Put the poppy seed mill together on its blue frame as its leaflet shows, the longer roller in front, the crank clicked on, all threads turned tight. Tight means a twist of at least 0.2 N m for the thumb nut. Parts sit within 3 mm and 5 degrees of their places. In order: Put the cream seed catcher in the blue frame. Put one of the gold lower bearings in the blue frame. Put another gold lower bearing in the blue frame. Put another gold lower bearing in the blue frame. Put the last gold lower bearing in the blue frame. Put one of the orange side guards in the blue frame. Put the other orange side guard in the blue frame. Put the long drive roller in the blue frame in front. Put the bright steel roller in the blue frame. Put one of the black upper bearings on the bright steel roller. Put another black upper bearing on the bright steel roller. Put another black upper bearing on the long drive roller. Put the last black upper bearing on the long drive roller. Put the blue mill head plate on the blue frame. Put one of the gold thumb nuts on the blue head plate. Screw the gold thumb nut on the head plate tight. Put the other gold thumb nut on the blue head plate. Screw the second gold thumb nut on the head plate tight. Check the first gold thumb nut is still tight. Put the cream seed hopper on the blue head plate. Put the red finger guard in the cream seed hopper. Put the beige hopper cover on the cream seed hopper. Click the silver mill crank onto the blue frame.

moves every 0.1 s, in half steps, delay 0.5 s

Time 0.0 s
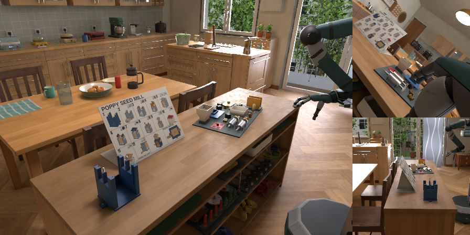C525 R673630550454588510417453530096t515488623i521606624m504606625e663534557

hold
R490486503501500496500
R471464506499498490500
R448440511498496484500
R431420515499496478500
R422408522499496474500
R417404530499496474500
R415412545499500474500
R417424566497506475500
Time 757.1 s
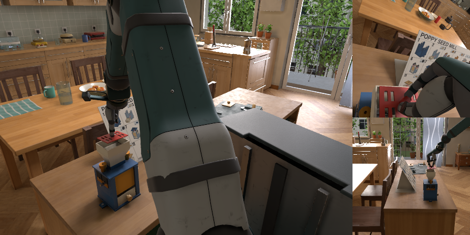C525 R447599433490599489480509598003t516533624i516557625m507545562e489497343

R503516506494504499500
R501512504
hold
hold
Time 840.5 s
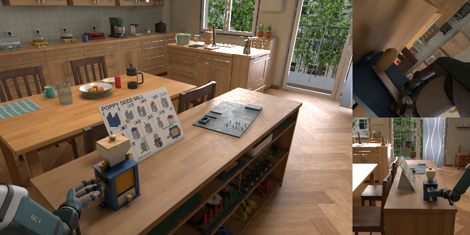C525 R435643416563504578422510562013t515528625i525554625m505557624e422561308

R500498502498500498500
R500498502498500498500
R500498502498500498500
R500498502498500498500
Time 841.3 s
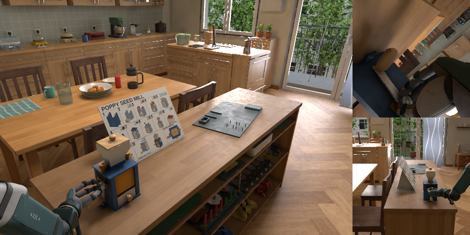C525 R435643416563504578422514561013t515528625i524554625m505557624e422560308

R500498502498500498500
R500500502498500498500
R500500502498500498500
R498498502498500498500
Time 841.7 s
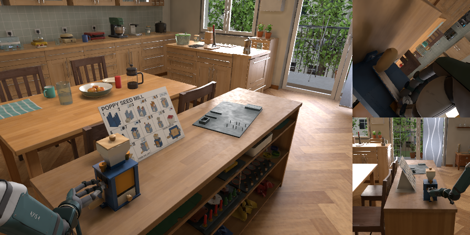C525 R435643416562504578423516561013t515528625i524554625m505557624e422559308

R498498502498500498500
R500498502498500498500t501525492i496486494m501493497
R500498502498500498500
R500498502498500498500
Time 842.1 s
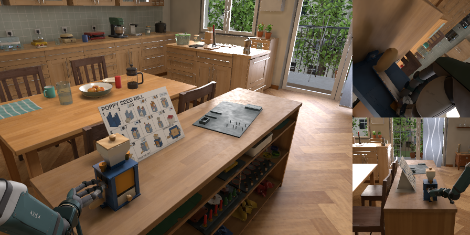C525 R435643416562504578423518561013t515528625i524554625m505557624e423559308

R500498502498500498500
R500498502498500498500
R500498502498500498500
R500498502498500498500
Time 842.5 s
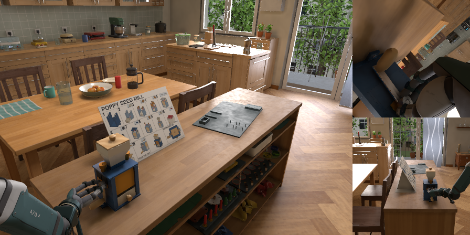C525 R435643416562504578423520560013t514528625i523555625m506557624e422559308

R499498504498500498500
R499498504498500498500
hold
hold
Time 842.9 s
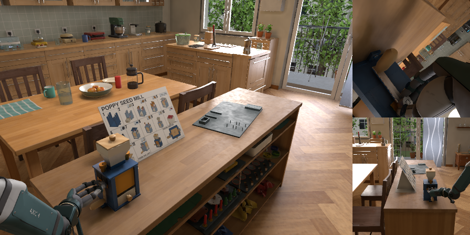C525 R435643416562504578423522560013t514528625i522554625m506557625e423558308

Rt501513497i499493497m500496498
Rt501500500i500499500m500499500
Rt500498500i500502500m500502500
Rt500496500i500504500m500504500
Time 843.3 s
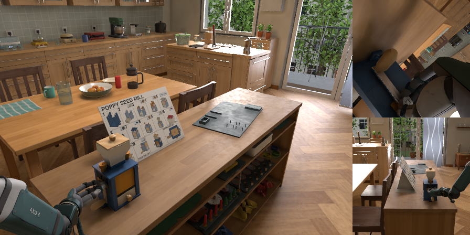C525 R435643417562505578423524559013t513528625i522554625m506557625e423558308

Rt499492499i501514500m500512500
Rt500493499i500517500m500512501
Rt501499499i500512500
Ri500504500m500503500
Rt501503500
Ri501499500
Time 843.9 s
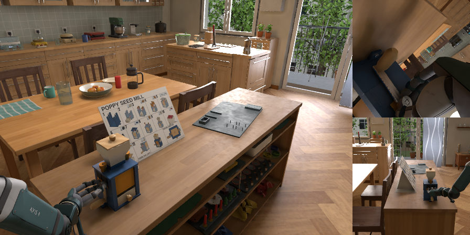C525 R435643417562504578423524559019t514524625i523557625m506559625e423558308

R492500487500498500500
R476498467500496502500t500501500
R468478451500496502500
R467448441500496500500
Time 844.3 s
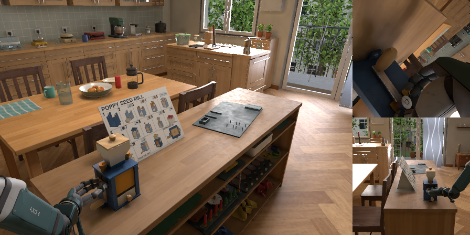C525 R435643417562504578423524559037t514520624i523572625m506571625e422558308

R474422438500496500500
R483408441
R488414452500498500500
R493434465
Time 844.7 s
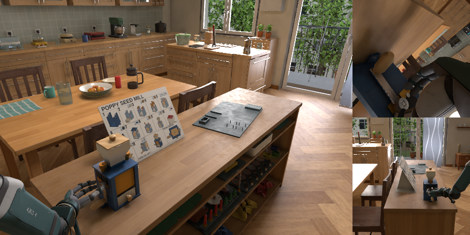C525 R433642414561505579422524558035t515522624i524572625m506571625e421555307

R497458477
R501482490
R502496498
hold
